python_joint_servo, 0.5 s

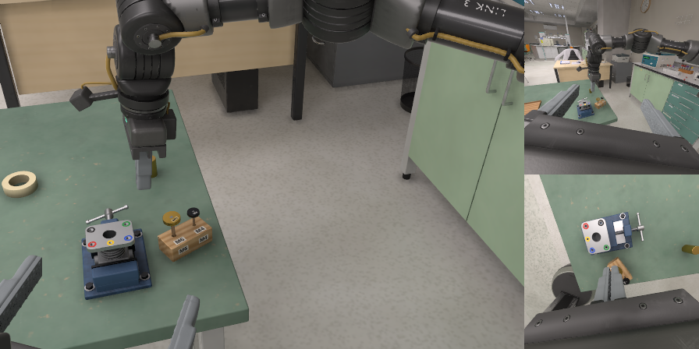R joints 101 7 -119 42 -72 28 -89, 704 -195 162, 8 7 -99, 62 -79 0, 2. L joints 47 56 -28 119 -40 24 -112, 499 173 365, 21 -97 -7, -96 -20 -18, 110. Torso joints 744. Camera 300 404 686, 27 -76 -59, -94 -34 2
right.servo_j([1.754, 0.120, -2.075, 0.740, -1.255, 0.480, -1.562])
right.gripper.move(0.002)
left.servo_j([0.815, 0.978, -0.487, 2.081, -0.694, 0.413, -1.950])
left.gripper.move(0.110)
torso.move(0.744)

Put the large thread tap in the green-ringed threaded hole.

right.servo_j([1.681, 0.300, -1.920, 1.030, -1.245, 0.215, -1.243])
right.gripper.move(0.048)
left.servo_j([0.812, 0.981, -0.485, 2.078, -0.692, 0.419, -1.953])
